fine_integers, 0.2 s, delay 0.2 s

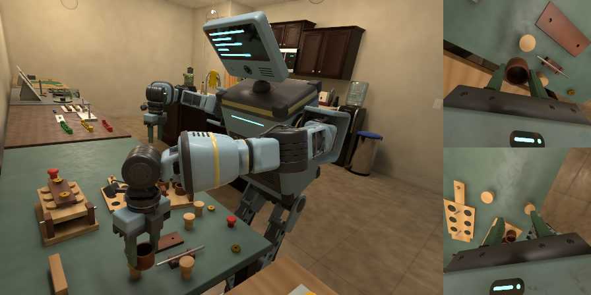R 352 -378 171, 0 0 -100, -88 -47 0, 55. L 657 206 110, 0 0 -100, -97 -25 0, 46. Base. Camera 831 620 512, -64 -71 -31, -76 64 10
35223,-37801,17140,26928,-16117,-6,5540,65745,20644,10982,-24843,19177,-8,4644,0,0,0

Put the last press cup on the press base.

35211,-37792,17172,26933,-16116,-13,5540,62190,15672,12494,-27314,15548,-39,3646,-2,1,0
